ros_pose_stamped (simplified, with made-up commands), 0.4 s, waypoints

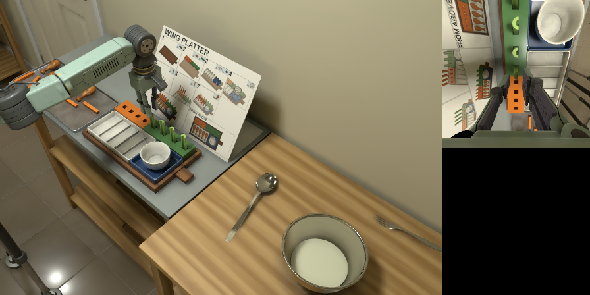R 634 -410 134, -1 0 -100, -100 1 1, 25. Base. Camera 28 -1244 1035, 51 45 -74, 66 -75 0
pose: {position: {x: 0.6341, y: -0.4097, z: 0.1336}, orientation: {x: 0.704, y: -0.711, z: -0.003, w: 0.001}}
gripper: {position: 0.0245}
base: {forward: 0.0000, left: 0.0000, turn_left: 0.000}

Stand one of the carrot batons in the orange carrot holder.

pose: {position: {x: 0.6289, y: -0.3875, z: 0.1432}, orientation: {x: 0.704, y: -0.711, z: -0.003, w: 0.001}}
gripper: {position: 0.0205}
base: {forward: 0.0000, left: 0.0004, turn_left: 0.000}
